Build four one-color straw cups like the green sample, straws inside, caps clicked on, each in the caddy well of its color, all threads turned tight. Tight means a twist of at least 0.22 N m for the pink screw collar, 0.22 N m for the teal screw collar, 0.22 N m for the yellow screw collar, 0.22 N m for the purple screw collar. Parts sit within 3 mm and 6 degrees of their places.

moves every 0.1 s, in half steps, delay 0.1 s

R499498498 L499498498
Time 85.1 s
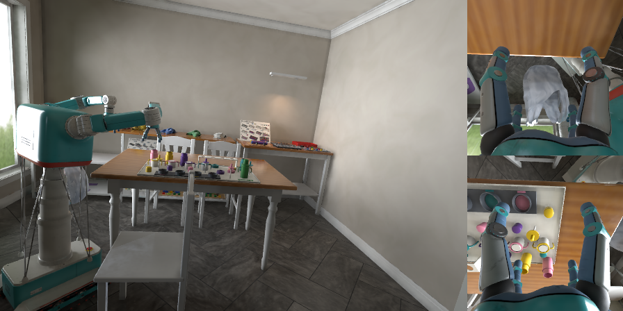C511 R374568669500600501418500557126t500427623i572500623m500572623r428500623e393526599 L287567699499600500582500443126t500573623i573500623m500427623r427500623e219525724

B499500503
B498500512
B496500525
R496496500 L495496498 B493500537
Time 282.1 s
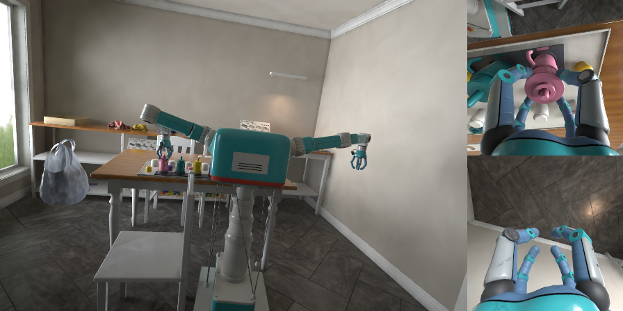C511 R735580680500600500532501595031t500478623i522500623m500522623r478500623e678531636 L397598667500600500430500429052t500532623i533500622m500466622r467500623e393523597

Li457498474m501544473r543498474
Li457498474m501544473r543498474
Li457498474m501544473r543498474
L500502500500504500500i457498474m501544473r543498474
L500502500500528500500i457498474m501544473r543498474
L499502498500558500500i457498474m501544473r543498474
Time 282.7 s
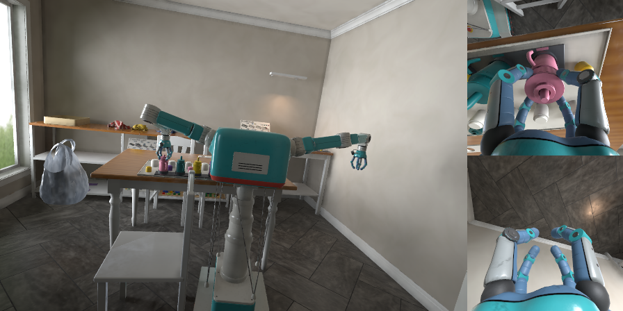C511 R735580680500600500532501595031t500478623i522500623m500522623r478500623e678531636 L397598667500600500427500431052t500532622i533500622m500466622r467500623e392523598

L499502498500582500500i457498473m501544472r543498474e499506498
L499502498500600500500i457498473m501544472r543498474
L499502498500608500500i457498473m501544472r543498474
L501502497500608500500i457498474m501544473r543498474e498504501
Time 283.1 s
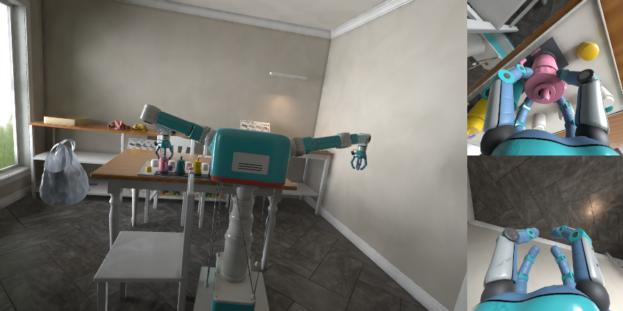C511 R735580680500600499532501595031t500478623i522500623m500522623r478500623e678531636 L397599667500600500402500479052t500532622i533500622m500466622r467500623e392523598

L501504497501608502500i457498474m501544473r543498474
L499504498501608502500i457498473m501544472r543498474
L499502498498608501500i457498474m501544473r543498475
L497504499498608501500i457498473m501544472r543498474e498506501
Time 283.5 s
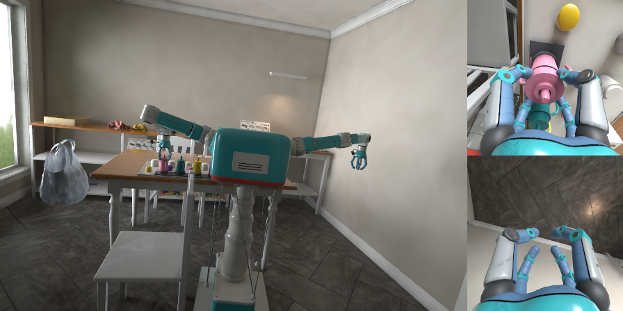C511 R735580680500600500532501595031t500478623i522500623m500522623r478500623e679531636 L397599667500600500417499556052t500532623i533500622m500466622r467500623e392523597

L497504499500608500500i457498473m501544472r543497474
L499502498500608500500t500469484i457498473m501544472r543497474
L499504498498608501500i457498474m501544473r543497475
L497504499498608501500i457498473m501544472r543497474e498506501
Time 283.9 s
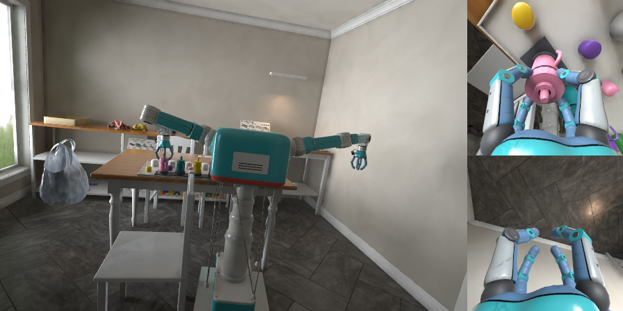C511 R735580680500600500532501595031t500478623i522500623m500522623r478500623e678531636 L397599667500600500484500599052t500532622i533500622m500466622r467500623e392524598

L497504499500608500500i457498473m501544472r543497474
L497504497500610500500i457498473m501544472r543497474
L497504497501610502500i457497473m501544472r543497474
L497504499501608502500i457497473m501544472r543497474e500504500
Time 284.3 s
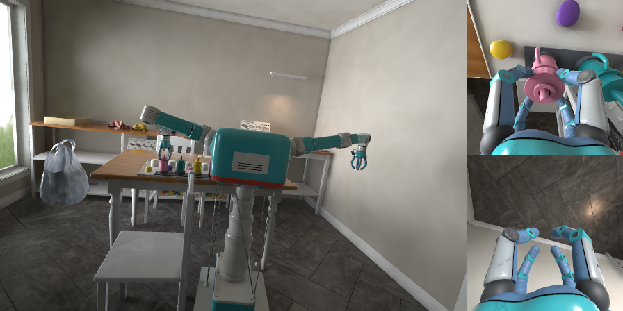C511 R735580680500600500532501595031t500478623i522500623m500522623r478500623e678531636 L397599667500600500561500580052t500532622i533500622m500466622r467500622e392524598

L497504499499608503500i457497473m501544472r543497474
L496504500498608501500i457497473m501544472r543497474
L496504500498608501500i457497473m501544472r543497474e498504501
L497504499501608502500i457497473m501544472r543497474
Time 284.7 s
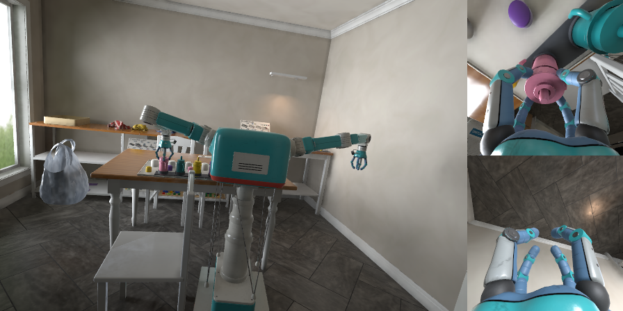C511 R735580680500600500532501595031t500478623i522500623m500522623r478500623e678531636 L397599667500600500599500511052t500532622i533500622m500466622r467500622e392524598

L497504499501608502500i457497473m501544472r543497474
L497504499500608500500i457497473m501544472r543497474
L498504501498606501500i457497473m501544472r543497474e497504499
L498504501501600502500i457497473m501544472r543497474
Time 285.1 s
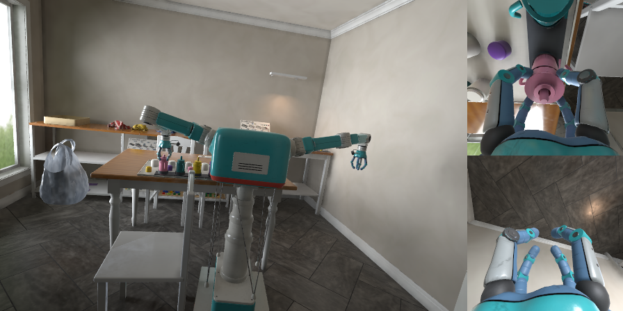C511 R735580680500600500532501595031t500478623i522500623m500522623r478500623e678531636 L397599667500600500576500436052t500532622i533500622m500466622r467500622e392525597

L498504501501584502500i457497473m501544472r543497474
L500504500500562500500i457497473m501544472r543497474
L500504500500536500500i457497473m501544472r543497474
Li457497473m501544472r543497474
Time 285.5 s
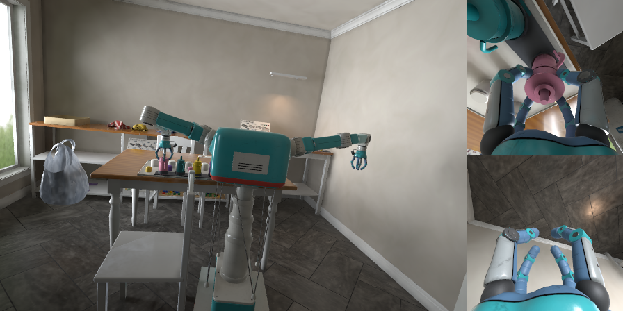C511 R735580680500600500532501595031t500478623i522500623m500522623r478500623e678531636 L397599667500600500522500402052t500532622i533500622m500466622r467500622e392525597

Li457497473m501544472r543497474
Li457497473m501544472r543497474
Lt500475490i465498483m501536482r535498484
Lt500491498i487499497m501514497r513499497
Lt500501500i501500500m500499500r499500500
Lt500502500i502500500m500498500r498500500
Lt500503500i503500500m500497500r497500500
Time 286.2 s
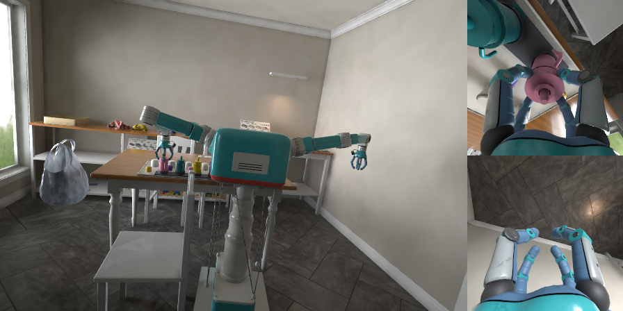C511 R735580680500600500532501595031t500478623i522500623m500522623r478500623e678531636 L397599667500600500519500402056t500534623i535500623m500465623r465500623e392525597

Lt500503500i503500500m500497500r497500500
Lt500508500i507500500m500493500r493500500
Lm500495500r494500500
Lt500505500
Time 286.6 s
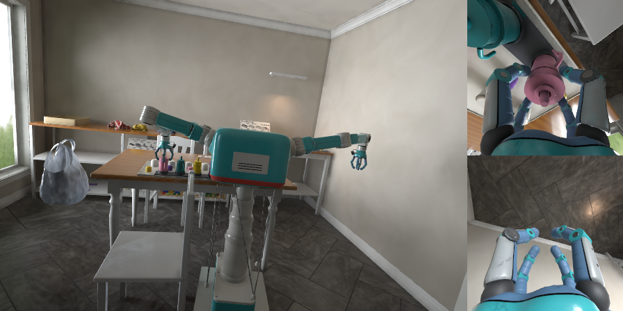C511 R735580680500600499532501595031t500478623i522500623m500522623r478500623e678531636 L397600667500600500519500402066t500539623i539500623m500460623r461500623e392525597

hold
L500496500500496500500
L500496500500472500500
L500498500500444500500e499504503
